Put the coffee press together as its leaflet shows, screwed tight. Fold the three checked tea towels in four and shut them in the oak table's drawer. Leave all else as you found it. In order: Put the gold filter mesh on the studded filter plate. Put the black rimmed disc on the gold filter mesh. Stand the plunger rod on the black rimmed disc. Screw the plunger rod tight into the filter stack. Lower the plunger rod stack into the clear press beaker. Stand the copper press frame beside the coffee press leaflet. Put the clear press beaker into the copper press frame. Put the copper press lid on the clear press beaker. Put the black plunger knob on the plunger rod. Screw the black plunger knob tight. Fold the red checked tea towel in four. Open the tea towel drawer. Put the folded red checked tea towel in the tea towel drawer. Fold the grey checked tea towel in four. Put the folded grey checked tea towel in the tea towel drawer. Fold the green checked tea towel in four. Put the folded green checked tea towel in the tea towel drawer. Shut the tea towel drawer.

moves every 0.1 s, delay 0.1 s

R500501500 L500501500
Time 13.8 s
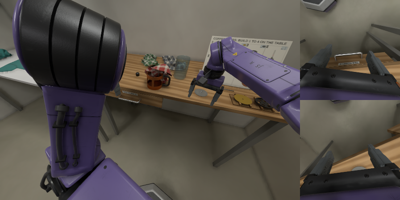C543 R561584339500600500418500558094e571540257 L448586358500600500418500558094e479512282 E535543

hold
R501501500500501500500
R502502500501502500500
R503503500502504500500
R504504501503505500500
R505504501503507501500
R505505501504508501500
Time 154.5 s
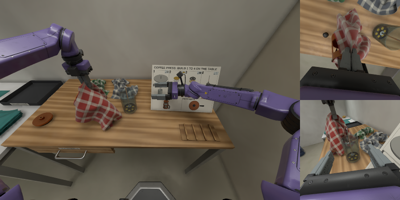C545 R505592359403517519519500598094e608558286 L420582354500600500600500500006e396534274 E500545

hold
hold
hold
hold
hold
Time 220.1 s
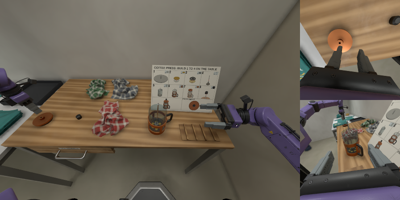C545 R561597320403518518518500598094e631598228 L337614339501600499589498454042e375558264 E500545

L480506504
hold
hold
hold
L500509500
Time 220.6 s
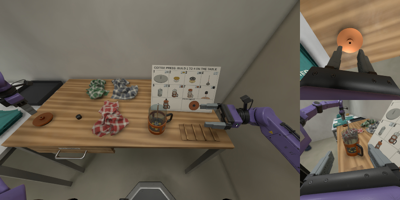C545 R561597320403518518518500598094e631598229 L329616340500600500586500449042e379562273 E500545

L500518500
L500526500
L500527501501499501500
L500527501
L500525500
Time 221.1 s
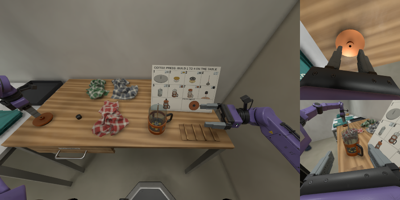C545 R561597320403518518518500598094e631598228 L329624341500600500586500449042e378564272 E500545

L500520500
L500515500
L500512500
L500511500
L500510500
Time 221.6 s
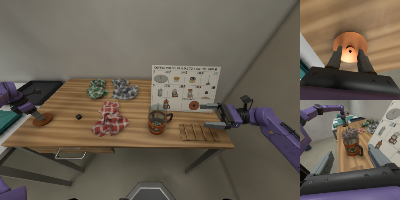C545 R561597320403518518518500598094e631598228 L329631341499600500587501450042e377567271 E500545

L500510500
hold
hold
hold
L500501500500500500460
L500501500500500500460
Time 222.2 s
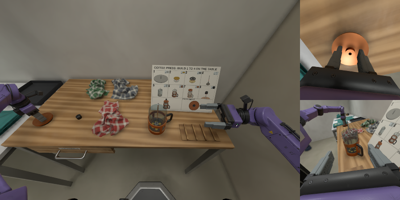C545 R561597320403518518518500598094e631598228 L329634341499600500586501450042e377568272 E500545

L500501500500500500460
L500501500500500500490
L500501500500500500490
L500501500500500500490
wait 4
L502489499
L505477498
L507466498
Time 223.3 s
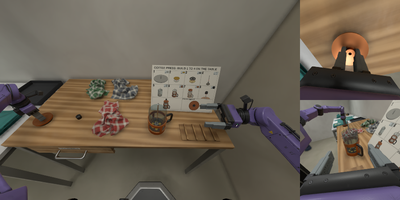C545 R561597320403518518518500598094e631598228 L330634341499600500586501450023e377568271 E500545

L510464497
L520465496500497500500
L531468495499494499500
L539469494499492499500
L542469493499491499500
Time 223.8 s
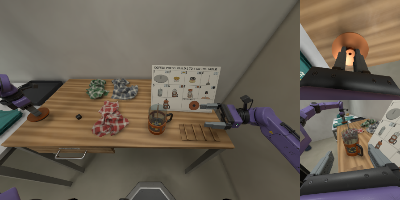C545 R561597320403518518518500598094e631598228 L336619339499600501588501452023e374560264 E500545

L543469493500491499500
L543470493499491499500
L543470494499492499500
R499501500500500501500 L542470494499491499500
R494502501501500503500 L542470494500491500500
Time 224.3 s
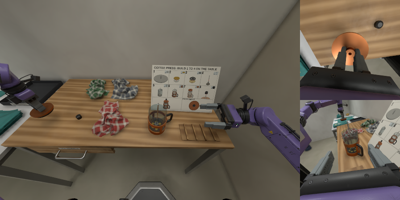C545 R561597320403518518518500598094e631598229 L354605337500600500593500464023e372557255 E500545

R488502502501500505500 L544470494500491499500
R483503502501500506500 L549476495499490500500
R481503503501500507500e503493505 L555482496499489499500
R481503503501500507500e503492506 L560487496499488499500
R482503503502500507500e504488507 L562489496500487499500
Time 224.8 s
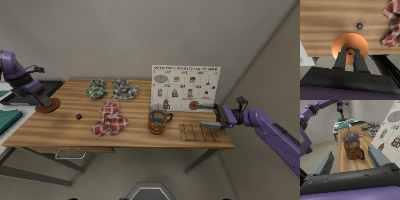C545 R556597321402511517518500598094e631598230 L374594334500600500597500478023e372553252 E500545

R482503502502500507500e504486508 L562489496500487499500
R482503502502501507500e504481511 L562489496500487500500
R481503503501500508500e505476514 L562489497500487499500
R481503503501500508500e504471519 L562489497500487499500
R482503503501500507500e503458524 L562489497500487499500
